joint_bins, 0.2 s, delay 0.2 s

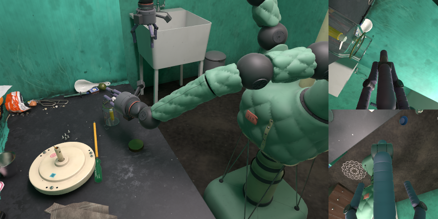R joints 19 17 5 85 -20 68 -12, 506 -433 1068, 0 0 -100, 0 -100 0, 102. L joints -15 74 18 44 100 48 11, 731 -276 951, 35 -93 -7, 82 27 50, 24. Torso joints 202. Camera 847 520 1452, -33 -73 -60, -91 41 0

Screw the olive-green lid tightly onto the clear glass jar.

124 130 129 128 127 126 121 255 129 108 139 144 131 122 116 159 128
